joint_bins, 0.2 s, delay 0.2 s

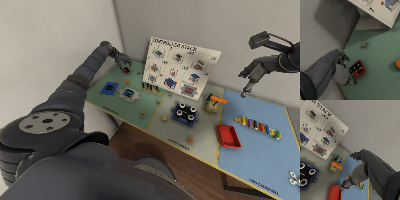R joints 84 42 -58 115 -118 103 -119, 524 -158 1093, 0 0 -100, 100 0 0, 96, tips 15 -12 123, 21 106 124, 4 106 125, -13 107 122, -28 104 102. L joints 53 51 -32 51 73 -61 -49, 656 532 866, 9 18 -98, -88 47 0, 42, tips 15 -7 125, 15 -86 126, 6 -43 75, -10 -40 66, -21 -39 59. Torso joints 659. Head 27 53. Camera 116 34 1361, 53 27 -80, 45 -89 0

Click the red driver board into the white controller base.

128 128 128 128 128 128 128 255 128 128 128 128 128 128 128 128 128 128 128 128 128 128 128 126 127 129 125 129 131 125 112 128 128 128 128 128 128 128 128 128 128 128 128 128 128 128 128 128 128
